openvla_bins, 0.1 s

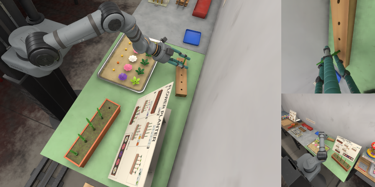R 257 -177 1006, 85 23 47, -44 80 40, 45. Base. Camera 871, 3 -48 -88

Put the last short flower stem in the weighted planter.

128 128 128 128 129 128 17 128 128 128
